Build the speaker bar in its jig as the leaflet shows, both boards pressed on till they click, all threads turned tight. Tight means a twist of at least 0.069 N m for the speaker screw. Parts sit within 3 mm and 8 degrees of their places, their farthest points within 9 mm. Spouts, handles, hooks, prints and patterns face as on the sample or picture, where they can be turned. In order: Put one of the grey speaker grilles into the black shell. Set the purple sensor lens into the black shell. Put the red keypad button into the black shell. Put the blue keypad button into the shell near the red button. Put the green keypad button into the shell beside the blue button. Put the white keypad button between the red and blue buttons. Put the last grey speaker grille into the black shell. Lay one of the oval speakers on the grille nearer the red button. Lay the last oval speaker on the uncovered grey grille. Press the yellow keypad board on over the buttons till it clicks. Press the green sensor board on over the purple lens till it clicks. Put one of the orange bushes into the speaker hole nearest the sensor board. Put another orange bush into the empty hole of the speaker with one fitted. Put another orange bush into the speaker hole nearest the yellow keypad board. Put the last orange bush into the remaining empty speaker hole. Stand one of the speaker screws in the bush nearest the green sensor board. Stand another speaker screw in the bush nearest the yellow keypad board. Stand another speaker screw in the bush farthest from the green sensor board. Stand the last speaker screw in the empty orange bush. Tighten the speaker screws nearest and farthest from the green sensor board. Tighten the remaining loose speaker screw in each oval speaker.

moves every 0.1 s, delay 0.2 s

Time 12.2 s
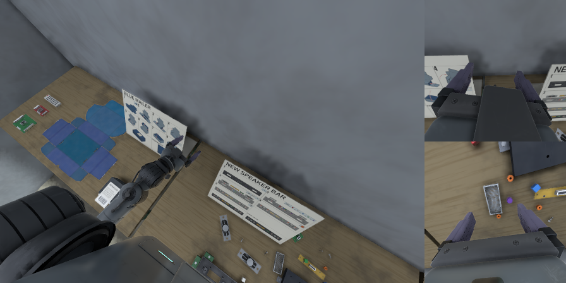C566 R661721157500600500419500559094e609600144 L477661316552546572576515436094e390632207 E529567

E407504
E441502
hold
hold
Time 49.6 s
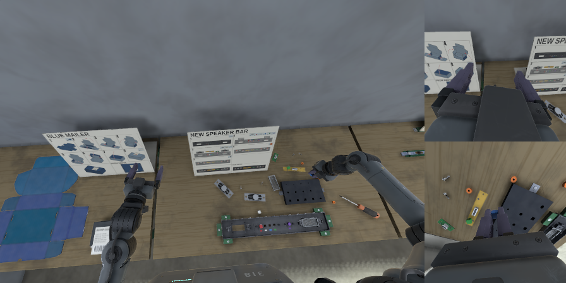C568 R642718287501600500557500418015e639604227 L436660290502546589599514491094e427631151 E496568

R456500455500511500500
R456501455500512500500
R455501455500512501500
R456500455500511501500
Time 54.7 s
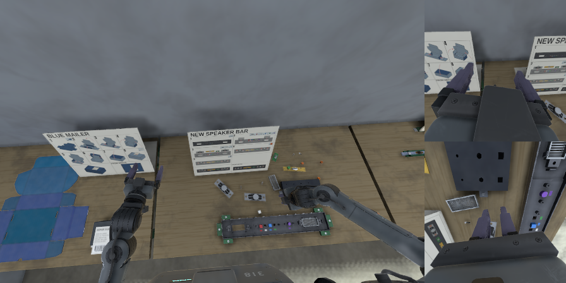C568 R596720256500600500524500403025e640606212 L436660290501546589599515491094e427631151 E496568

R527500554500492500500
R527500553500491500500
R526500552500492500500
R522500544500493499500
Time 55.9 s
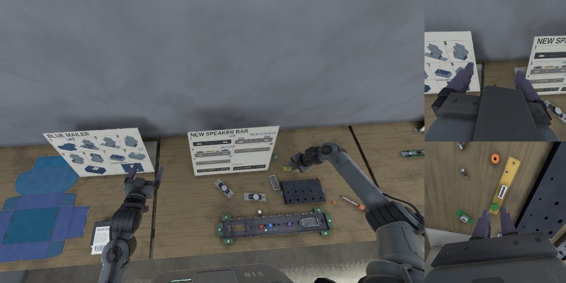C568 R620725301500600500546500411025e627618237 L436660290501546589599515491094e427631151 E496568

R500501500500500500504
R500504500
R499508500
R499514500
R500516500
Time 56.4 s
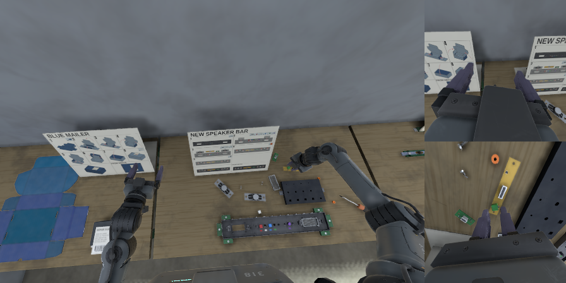C568 R620726301500600500546500411025e627618238 L436660290502546589599514491094e427631151 E496568

R500514500
R500510500
R501506500
R502503501
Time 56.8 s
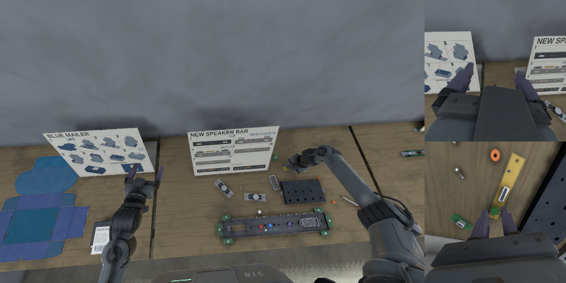C568 R620731301500600500546500411029e624621239 L436660290501546589599515491094e427631151 E496568

hold
hold
R500500500500500500482
hold
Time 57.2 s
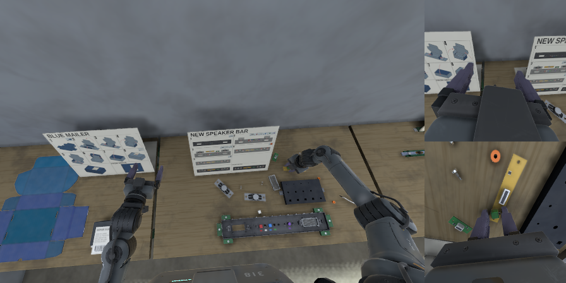C568 R620734301500600500546500411029e623622240 L436660290502546589599514491094e427631151 E496568

hold
hold
hold
hold
hold
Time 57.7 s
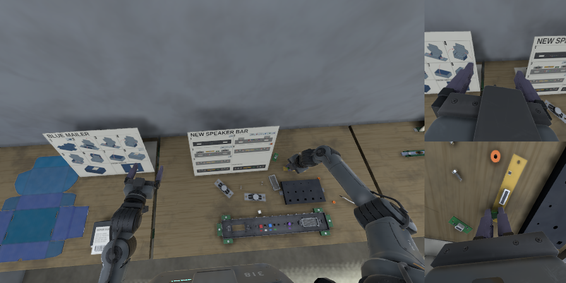C568 R620734301500600500546500411015e623622240 L436660290502546589599515491094e427631151 E496568

R500500500500500500496
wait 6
R500491500
R500481500
R500470497
R497464492500501500500
R491472478500503500500
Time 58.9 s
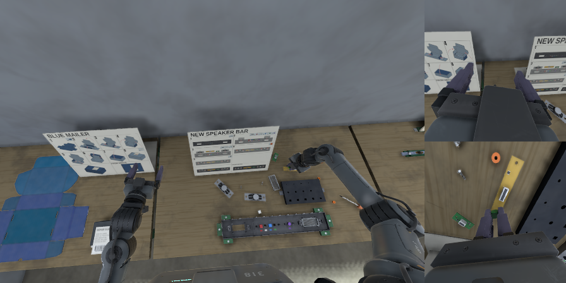C568 R620728301500600500546500411015e625620239 L436660290502546589599514491094e427631151 E496568

R485485464499506501500
R479495451499508501500
R476499445500509500500
R475501442500509500500e514485467
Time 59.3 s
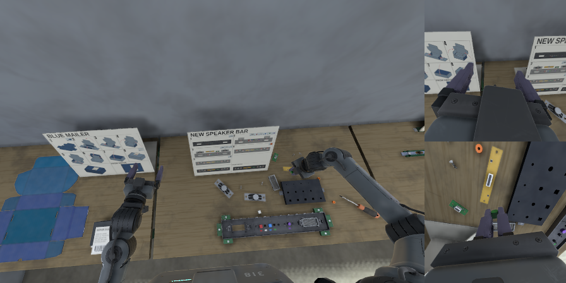C568 R615718290500600500541500409015e634613230 L436660290502546589599514491094e427631151 E496568

R475501442500509501500
R475500443500509501500
R475500443500509500500
R475501442500509500500
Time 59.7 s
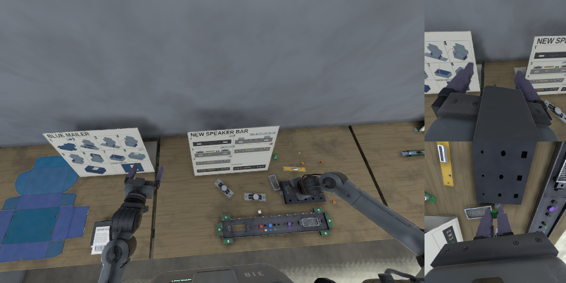C568 R604718265500600500527500404015e640606216 L436660290502546589599514491094e427631151 E496568

R475501442500509501500
R476500444500509501500
R478501448500508500500
R483509461500506500500
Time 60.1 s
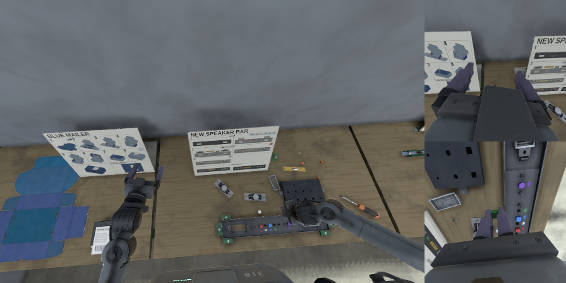C568 R594718242500600500515500401015e643599207 L436660290502546589599514491094e427631151 E496568

R489517475500504500500
R495523488
R498523496
R499515500
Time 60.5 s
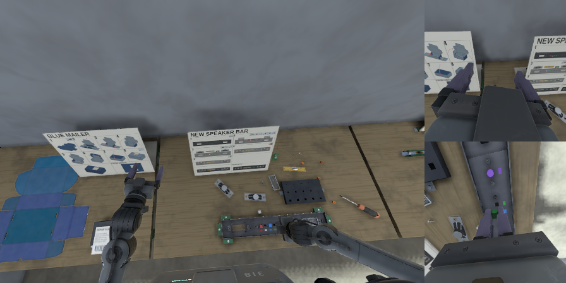C568 R586723224500600500505500400015e642601200 L436660290502546589599515491094e427631151 E496568

hold
hold
hold
hold
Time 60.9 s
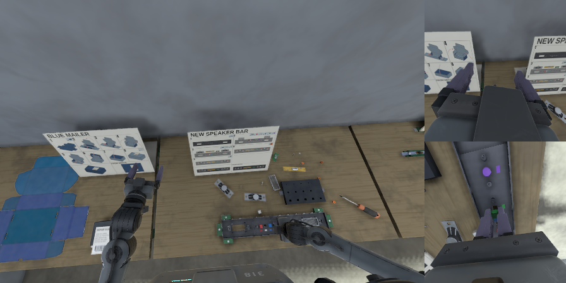C568 R585728224500600500506500400015e639606197 L436660290501546589599514491094e427631151 E496568

R500503501
R500506501
R500508500
R500508500
R500506500
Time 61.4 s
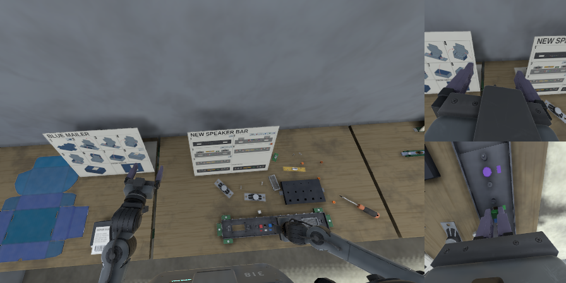C568 R585730224500600500506500400015e638607197 L436660290502546589599515491094e427631151 E496568

R500505500
R500506500
R500506500
R500504500
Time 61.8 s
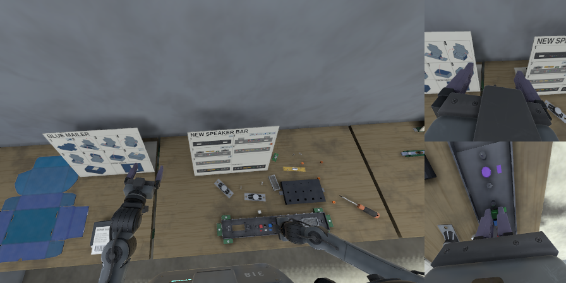C568 R586733224500600500505500400015e637609196 L436660290502546589599514491094e427631151 E496568

hold
hold
R500500500500500500510
R500500500500500500506
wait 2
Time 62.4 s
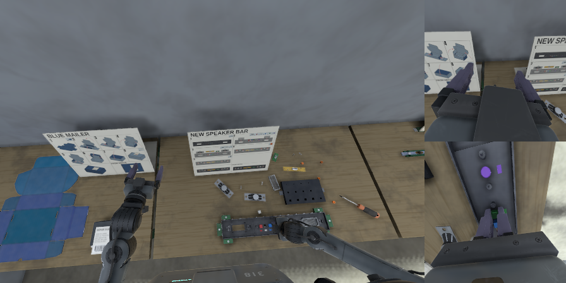C568 R586734224500600500506500400015e636610196 L436660290502546589599515491094e427631151 E496568

hold
hold
hold
hold
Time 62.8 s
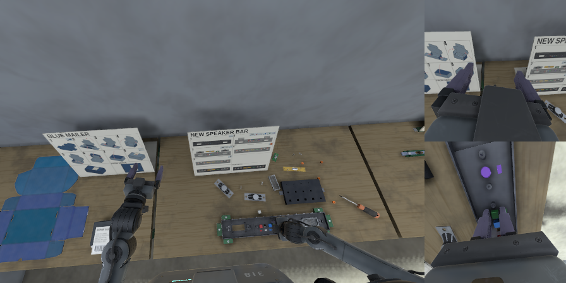C568 R586734224500600500506500400022e636610196 L436660290502546589599515491094e427631151 E496568

R500491500
R499481501
R496476505500498500500
R489477510500496500500
R477486519500493500500
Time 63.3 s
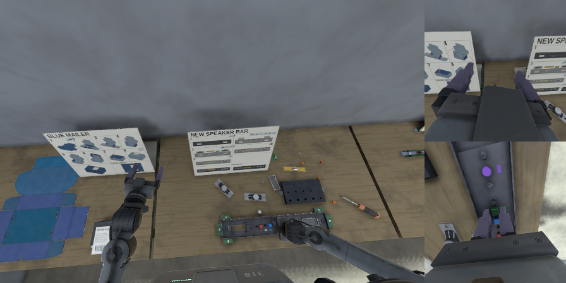C568 R585730224500600500506500400021e638607197 L436660290502546589599514491094e427631151 E496568

R467496528499490500500
R464500530499489500500
R470501527500490500500
R481504517500494500500
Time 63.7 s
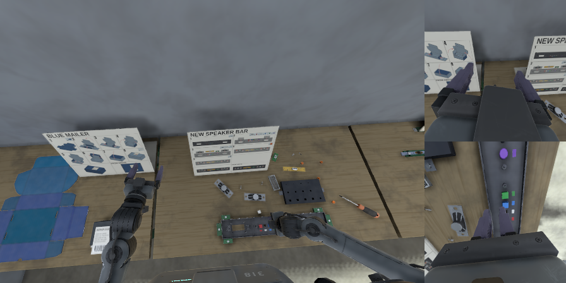C568 R576723232500600500516500401021e636612200 L436660290501546589599514491094e427631151 E496568

R490506508500497500500
R497505502
hold
hold
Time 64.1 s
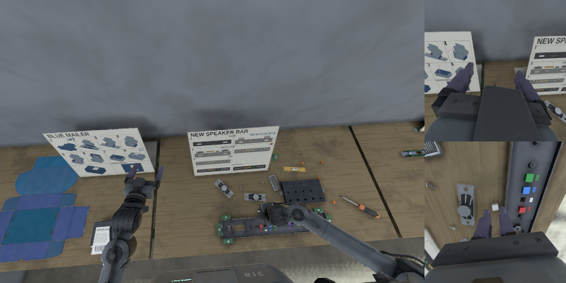C568 R567725241500600500526500403021e629622203 L436660290501546589599515491094e427631151 E496568

hold
R500503500500503500500
R501506500500505500500
R500509500
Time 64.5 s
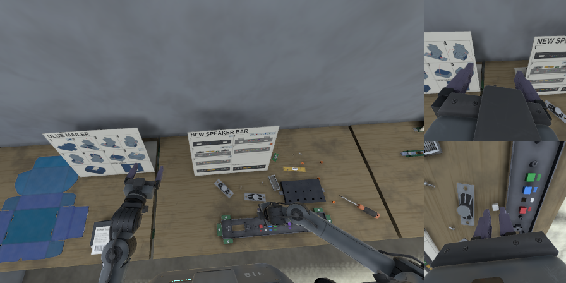C568 R567726241500600500526500403021e629622203 L436660290502546589599514491094e427631151 E496568

R500511500
R500513500
R500514500
R500511500
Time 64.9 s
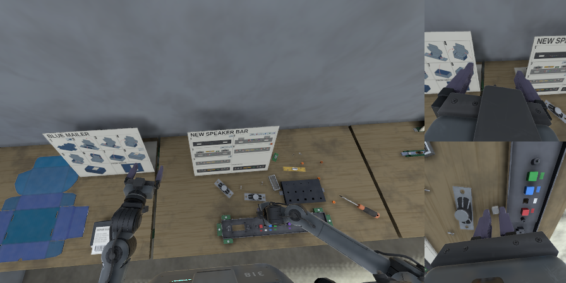C568 R567730241500600500522500402021e627624202 L436660290502546589599515491094e427631151 E496568

R500506500
R500503500
hold
hold
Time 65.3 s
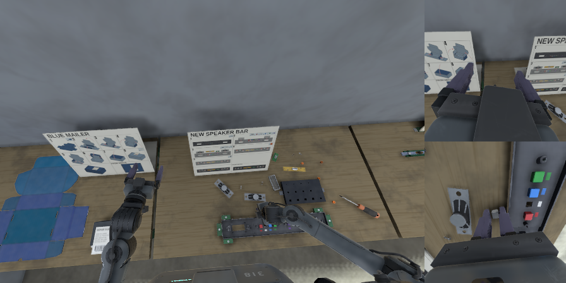C568 R567734241500600500522500402021e626625202 L436660290501546589599515491094e427631151 E496568

R500499500500500500490
hold
hold
hold
hold
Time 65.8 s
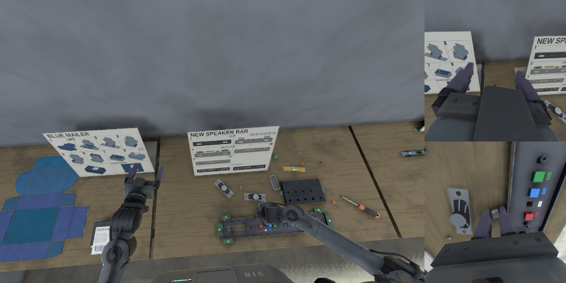C568 R567734241500600500522500402021e626625202 L436660290502546589599514491094e427631151 E496568

hold
hold
R500500500500500500496
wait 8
R500492500
R500483499
R502474495500501500500
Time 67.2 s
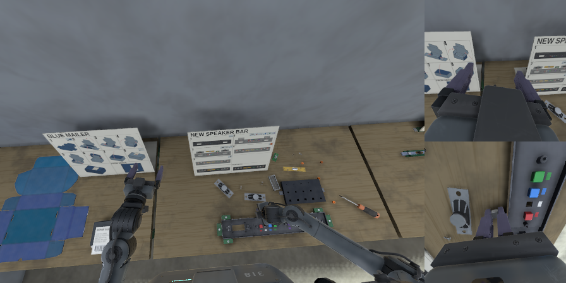C568 R567734241500600500522500402015e626625202 L436660290502546589599515491094e427631151 E496568

R504470489500503500500
R509478477500507500500
R512491466500509500500
R512500465500509500500
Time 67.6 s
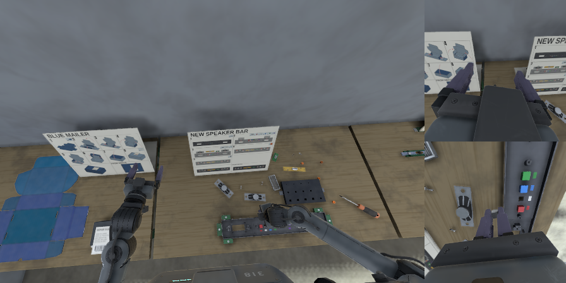C568 R568724238500600500520500402015e630620201 L436660290502546589599514491094e427631151 E496568

R510506473500507500500
R505514486500504500500
R501519494
R500513499
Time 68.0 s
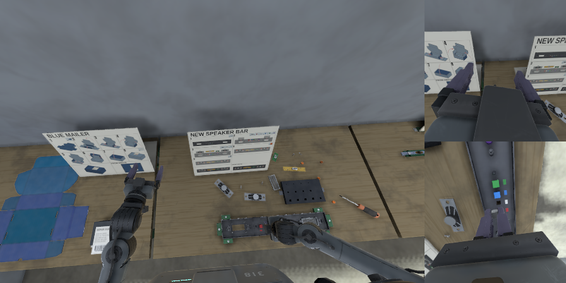C568 R573722225500600500507500400015e636611197 L436660290502546589599514491094e427631151 E496568

hold
hold
R500500500
hold
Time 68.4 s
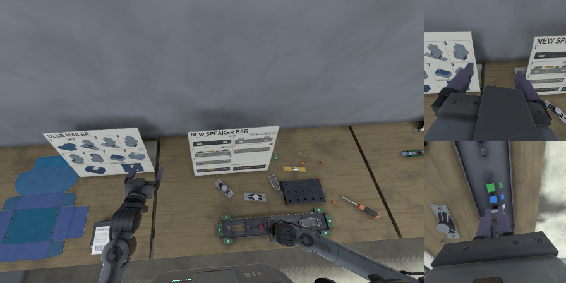C568 R573728223500600500506500400015e634613195 L436660290501546589599515491094e427631151 E496568

hold
R500504500
R499507500
R499508500
R500507500500501500500
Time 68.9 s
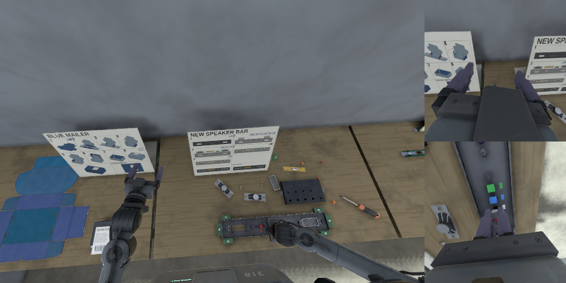C568 R573728223500600500506500400015e634613195 L436660290502546589599514491094e427631151 E496568

R500506500
R500505500
R500506500
R500507500
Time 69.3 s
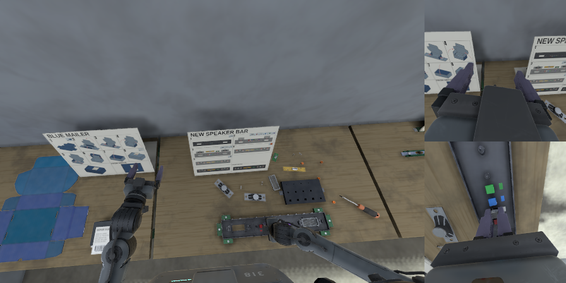C568 R573732223500600500505500400015e632615195 L436660290502546589599514491094e427631151 E496568

hold
hold
R500500500
hold
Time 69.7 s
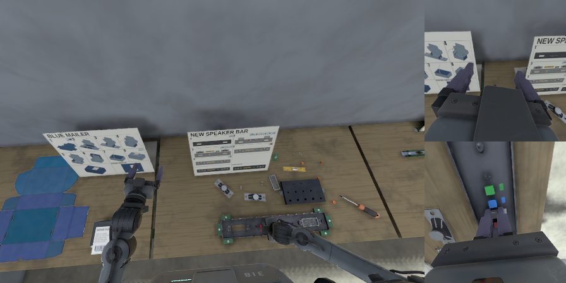C568 R573734223500600500505500400015e631617195 L436660290501546589599515491094e427631151 E496568

R500500500500500500510
R500500500500500500506
hold
hold
hold
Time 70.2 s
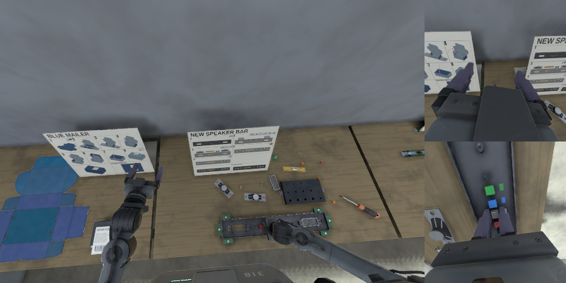C568 R573734223500600500505500400025e631617195 L436660290502546589599514491094e427631151 E496568

hold
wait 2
R500490500
R500480501
R503473506500504500500
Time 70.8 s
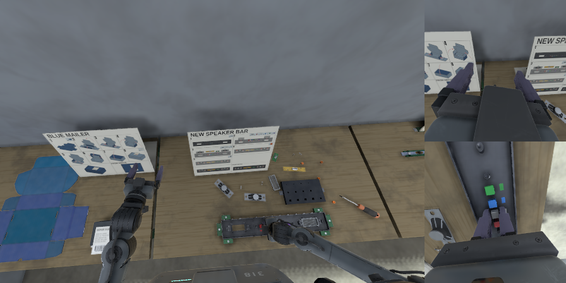C568 R573734223500600500505500400021e631617195 L436660290502546589599515491094e427631151 E496568

R506472514500509500525
R511481528500519500500
R515493541500529500500
R517499550500534500500e489518502
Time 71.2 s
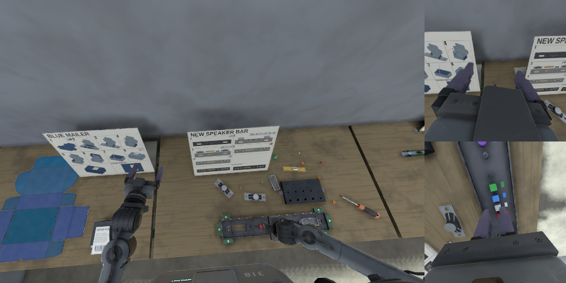C568 R574723226500600500499500400021e636611196 L436660290502546589599514491094e427631151 E496568

R520501553500537500500
R521501554500538500500
R520500554499538500500
R520500554499538500500
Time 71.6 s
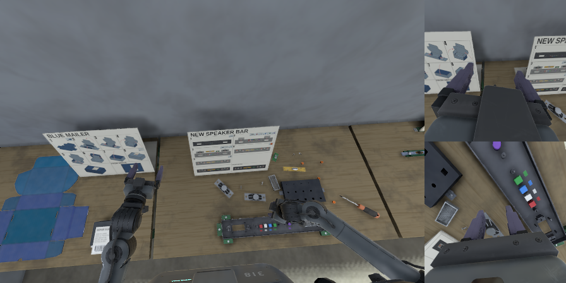C568 R581721244500600500458500409046e632617198 L436660290502546589599515491094e427631151 E496568

R519500552500537500500
R516500544500531500500
R512502534500523499500
R508511520500514499500
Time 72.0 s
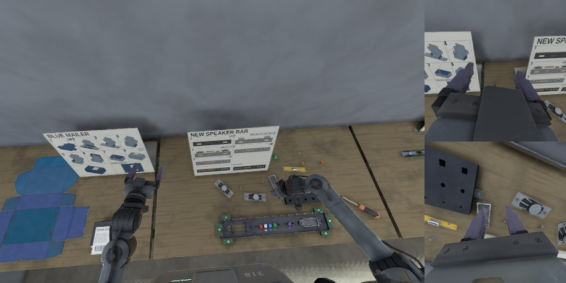C568 R591721270499600500412499453046e624628206 L436660290501546589599515491094e427631151 E496568

R503518507
R501513500500501500500
hold
R501500501
